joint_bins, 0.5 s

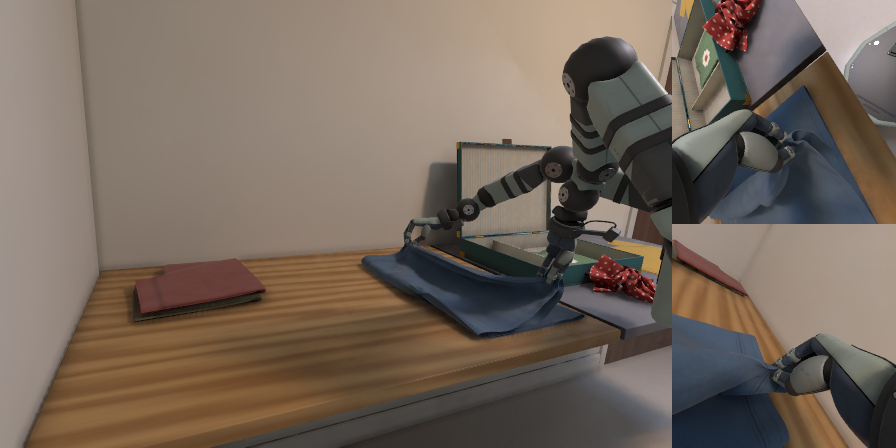R joints 111 1 -20 59 -44 11 4, 718 -151 847, 27 36 -89, 88 29 38, 0, tips 14 36 103, 19 46 107, 6 41 104, -11 38 102. L joints 145 -5 65 123 33 -14 -51, 308 -54 869, 20 42 -88, -5 91 42, 0, tips 14 -37 102, 17 -47 105, 3 -46 104, -11 -41 102. Torso joints 610. Base. Camera 133 871 1156, 64 -74 -22, -75 -66 5

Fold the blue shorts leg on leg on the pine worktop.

127 129 127 130 127 130 126 1 128 128 128 128 128 128 128 128 128 128 128 128 126 120 130 125 128 131 132 0 128 128 128 128 128 128 128 128 128 128 128 128 128 128 128 128
